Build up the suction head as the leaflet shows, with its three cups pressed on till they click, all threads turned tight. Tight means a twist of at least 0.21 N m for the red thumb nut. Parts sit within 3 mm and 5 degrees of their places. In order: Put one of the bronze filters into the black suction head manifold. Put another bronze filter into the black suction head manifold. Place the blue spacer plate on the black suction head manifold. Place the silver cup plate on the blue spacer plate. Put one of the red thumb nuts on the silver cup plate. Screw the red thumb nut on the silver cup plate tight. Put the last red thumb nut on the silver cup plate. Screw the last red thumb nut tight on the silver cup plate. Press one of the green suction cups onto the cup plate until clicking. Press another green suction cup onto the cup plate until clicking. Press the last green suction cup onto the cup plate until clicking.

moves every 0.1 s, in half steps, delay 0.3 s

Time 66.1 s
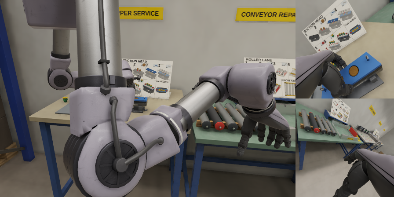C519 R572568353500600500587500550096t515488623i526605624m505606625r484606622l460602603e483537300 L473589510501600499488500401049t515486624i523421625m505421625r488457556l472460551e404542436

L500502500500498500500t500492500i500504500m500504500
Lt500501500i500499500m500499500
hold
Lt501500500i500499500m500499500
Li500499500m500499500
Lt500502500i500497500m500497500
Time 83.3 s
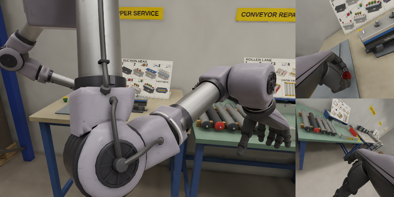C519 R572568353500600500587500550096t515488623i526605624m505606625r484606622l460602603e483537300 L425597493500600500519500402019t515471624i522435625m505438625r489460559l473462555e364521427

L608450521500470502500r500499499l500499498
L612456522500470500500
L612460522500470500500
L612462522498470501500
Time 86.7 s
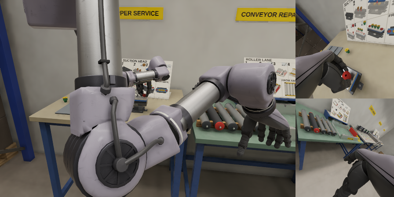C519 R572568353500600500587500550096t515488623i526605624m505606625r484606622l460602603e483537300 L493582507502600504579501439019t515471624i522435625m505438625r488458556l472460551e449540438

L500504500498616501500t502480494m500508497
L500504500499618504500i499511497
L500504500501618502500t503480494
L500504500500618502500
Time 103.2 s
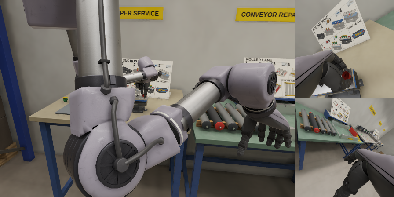C519 R572568353500600500587500550096t515488623i526605624m505606625r484606622l460602603e483537300 L494583507499600499508499400019t515471624i522436625m505438625r489460559l473462554e433544432

L500500500499610498500
L500500500498610500500i499512496m500509496r500499499l500499499
L498500500498610500500
L498500500498610500500
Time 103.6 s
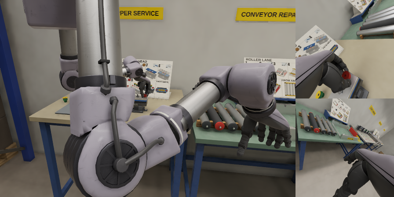C519 R572568353500600500587500550096t515488623i526605624m505606625r484606622l460602603e483537299 L494583507499600501426500433019t515471624i522436625m505438625r488458557l472461551e408542446

L498500501496612499500
L498500501496610499500
L498500501498612500500
L498500501498612501500
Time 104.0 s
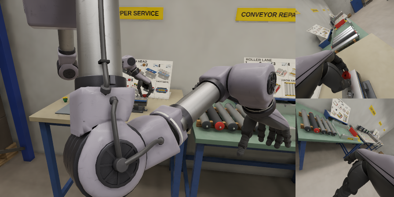C519 R572568354500600500587500550096t515488623i526605624m505606625r484606622l460602603e483537300 L493583507499600502400499499019t515471624i522436625m505438625r488457556l472460550e403535463

L500500502498612501500t500489497i499507498m500505498
L500500502498612501500t500499500i500501500m500501500
L500498500498590501500t500501500i500499500m500499500
L500498500497548503500t500501500
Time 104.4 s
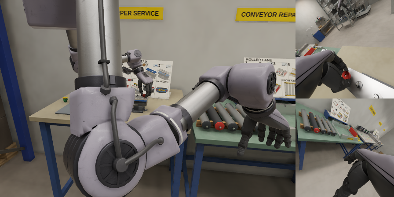C519 R572568353500600500587500550096t515488623i526605624m505606625r484606622l460602603e483537300 L493583507500600501438499578019t515471624i522436625m505438625r488457556l472460550e422531477

Lt500501500m500499500
Lt500501500i500499500m500499500
L498500500t500504500i500496500m500495500
Lt500505500i501494500m500491500r500502504l500502504
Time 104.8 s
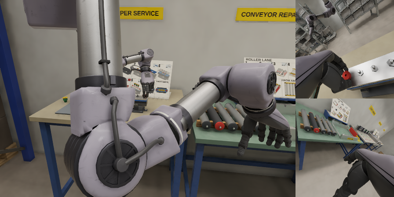C519 R572567353500600500587500550096t515488623i526605624m505606625r484606622l460602603e483537300 L494583507501600500485501599023t516473624i522434626m505436625r488457556l472460550e437530476

L498500500502476500500i500496500r500503506l501503505
L500500500502432500500m500497500r500503507l501502507
L496502499500400500500r500501506
L498500500498390500500l500500503
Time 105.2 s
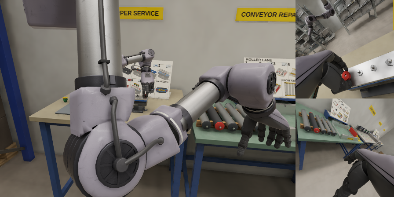C519 R572568353500600500587500550096t515488623i526605624m505606625r484606622l460602603e483537300 L493583507500600500483500599032t515477624i523429626m505430625r488459558l473461552e435531477

L500500498499388498500r500499503l500500502
L502500499500386498500
L500500498501388496500
L503498497501390496500
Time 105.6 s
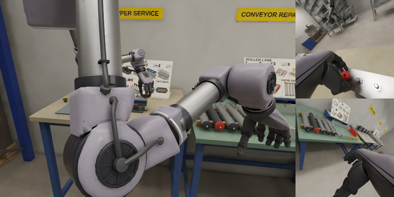C519 R572568354500600501587500550096t515488623i526605624m505606625r484606622l460602603e483537299 L493583507498600500430499572034t515478624i523428626m505428625r489461565l473462558e417531476

L502498499500388498500
L502498499500388498500
L502500499502388499500
L500500498502388500500
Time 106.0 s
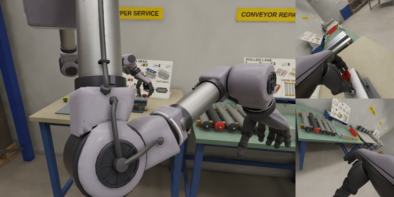C519 R572568353500600500587500550096t515488623i526605624m505606625r484606622l460602603e483537300 L493583507499600499401499487035t515478624i523428626m505428625r489460566l473463559e403537458

L502500500502390500500
L501498502502388500500
L502500500501390502500
L502500499501388502500
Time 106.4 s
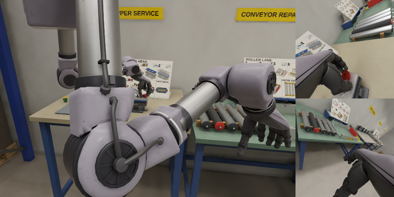C519 R572568353500600500587500550096t515488623i526605624m505606625r484606622l460602603e483537300 L493583507500600499442499419035t515478624i523428626m505428625r489460566l473463559e417544437

L504498499501388502500t500497500i500505500m500503500
L504498501501390502500t500495500i499506500m500505500
L501500502501390502500i499506500m500505500
L500500502500390502500t499496500i499506500m500505500
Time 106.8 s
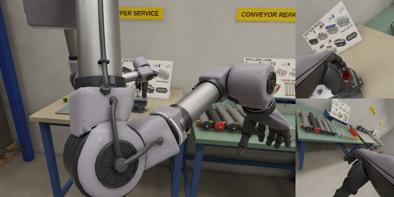C519 R572568353500600500587500550096t515488623i526605624m505606625r484606622l460602603e483537300 L493583507501600499510499401035t515478624i523428626m505428625r489460566l473463559e432544432

L500496502499412504500t499496500i499506500m500505500
L500496500499456504500t500496500i500501500m500505500
Li500504499m500502499
Lt502488497i499508497m500505497r500500498l500500498
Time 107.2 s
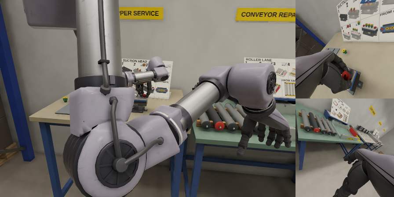C519 R572568353500600500587500550096t515488623i526605624m505606625r484606622l460602603e483537300 L494583507501600500579499439024t515473624i522435626m505434625r489460566l473463559e450540440

L500500500t502484495i499510497m500505497r500500497
L500500500500524500500i499510497l500500497
L500500500500566500500t502484495i499511497m500506498r500500497
L500500500500598500500r500500497l500500498
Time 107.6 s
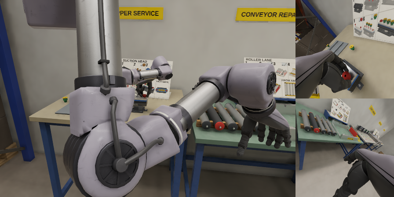C519 R572568353500600500587500550096t515488623i526605624m505606625r484606622l460602603e483537300 L493583507500600500589500455020t515472625i522437626m505437625r489460565l473463558e454538443

L500500500500610498500t502484495i499512496l500500498
L500500500500610498500t502481495i499513496m500507498r500500497l500500498
L500500500500610498500t502479493i499514495m500508497l500499498
L499500498500610498500t502478493r500499497l500499498
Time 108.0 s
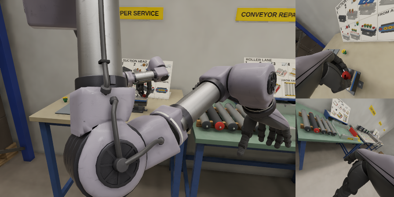C519 R572568353500600500587500550096t515488623i526605624m505606625r484606622l460602603e483537300 L494583507499600499554500416019t515472624i522437626m505437625r489460561l473463556e442542434

L498500500500612498500l500499498
L498500500500610498500i499514496r500499498l500499498
L498500500500612498500
L498500500500610498500
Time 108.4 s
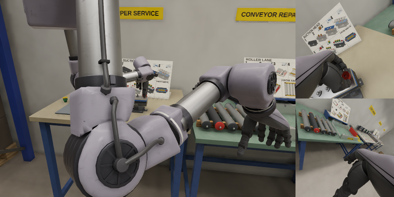C519 R572568353500600500587500550096t515488623i526605624m505606625r484606622l460602603e483537299 L494583507499600500477499403019t515471624i522437626m505438625r488459558l473462553e422544434

L498500500499610498500i499515495r500499499l500499499
L498500500498610500500
L498500501498612500500
L498500501498612500500
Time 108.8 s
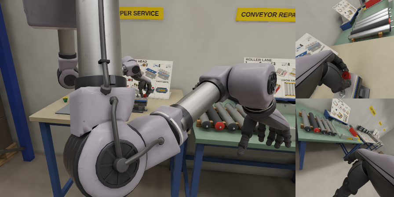C519 R572568353500600500587500550096t515488623i526605624m505606625r484606622l460602603e483537299 L494583507499600501418500443019t515471624i522437626m505438625r488459557l472461551e408542446

L498500501498610501500
L498500501498610501500
L498500501496610501500
L498500501498612501500t501489497i499508498m500504499
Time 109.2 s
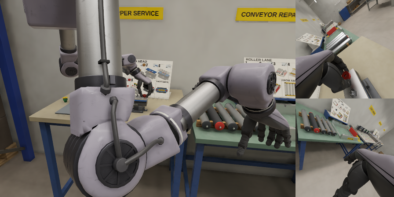C519 R572568353500600500587500550096t515488623i526605624m505606625r484606622l460602603e483537300 L494583507500600502402499520019t515471624i522437626m505438625r488458556l472460551e404533468

L499500504498612501500t501500500i500501500m500501500
L500498502498588501500t500501500i500499500m500499500
L500498500500546502500
Lt499501500i500500499m500499500
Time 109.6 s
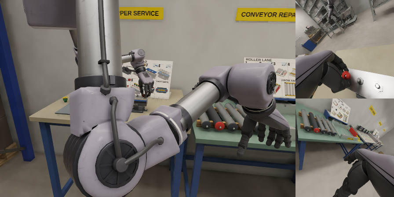C519 R572568353500600500587500550096t515488623i526605624m505606625r484606622l460602603e483537300 L493583507501600501448499585019t515471624i522437626m505438625r488458556l472460551e423531477

Lm500499500
Lt500505500i500496500m500495500
Lt500506500i501492500m500491500r500502505l500501504
L498500501500480502500t500504500i501493499r500503506
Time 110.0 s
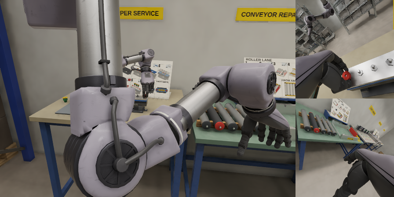C519 R572568353500600500587500550096t515488623i526605624m505606625r484606622l460602603e483537300 L493583507501600500485500599023t515473624i522434626m505436625r488458556l472460551e436531476

L500500502500436500500t500501500i500497499m500497500r500502507l500501504
L498502500500402500500i500501500r500500505l500501504
L497500497498388500500r500500504l500501504
L500500498499388498500i500501500l500501504
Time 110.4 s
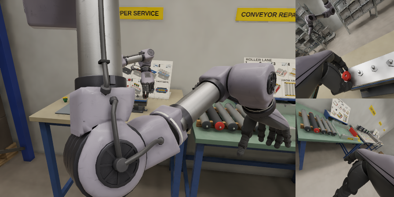C519 R572567353500600500587500550096t515488623i526605624m505606625r484606622l460602603e483537300 L494583507500600501474499597036t515479624i523427625m505428625r489460561l473461554e430531477

L500500498499388498500
L500500498500388498500
L501500496500390498500
L503498497501388496500
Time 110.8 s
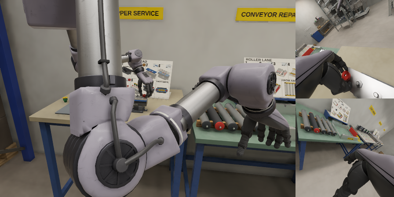C519 R572568354500600501587500550096t515488623i526605624m505606625r484606622l460602603e483537299 L493583507498600500418498557034t515478624i523429626m505429625r489460565l473462558e412532475

L502498499502388499500
L502500500502388499500
L502500499502390500500
L502500499502388500500
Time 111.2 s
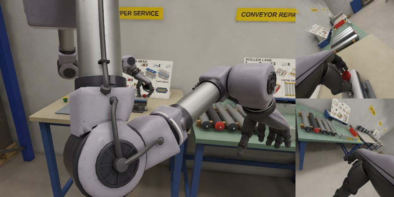C519 R572568353500600500587500550096t515488623i526605624m505606625r484606622l460602603e483537300 L493583507499600499402499479034t515478624i523429625m505429625r489460566l473462560e403537459

L502500500501388502500
L502500500501388502500
L502500500501386502500
L502500499501388502500t500497500i500503500m500503500
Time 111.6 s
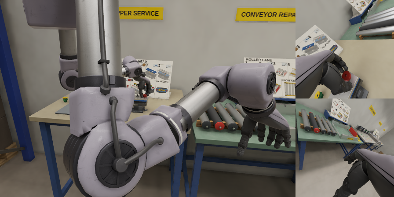C519 R572568353500600500587500550096t515488623i526605624m505606625r484606622l460602603e483537300 L493583507500600499449499414034t515478624i523429625m505429625r489460566l473462560e416544437

L502498500501390502500t500495500i500505500m500505500
L500498500501388502500t500495500
L500498500500390502500t500495500i500505500m500505500
L500498500499410504500t500496500i500505500m500505500
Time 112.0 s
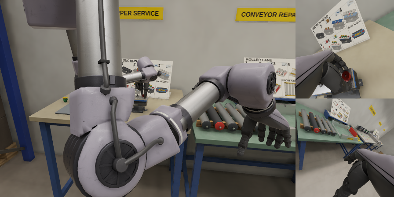C519 R572568353500600500587500550096t515488623i526605624m505606625r484606622l460602603e483537300 L494584507501600499528499404033t515478624i523429625m505429625r489460566l473462560e436543432

L500498502499450504500t500496500i500505500m500505500
Lt501497499i500501499m500501499
Lt502489497i500504499m500504498r500499498l500500498
Lt502482494i499507497m500506497r500500497
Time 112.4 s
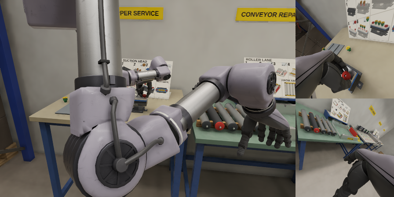C519 R572567354500600500587500550096t515488623i526605624m505606625r484606622l460602603e483537300 L494583507501600500587500450023t515473625i522435625m505435625r489460566l473462560e453539442

L500500500500520500500t502480494i499509497m500507497l500500497
L500500500500564500500t502483496i499508498r500500497
L500500500500596500500t502485496m500506498r500500497l500500498
L498498500500608498500t502484496l500500498
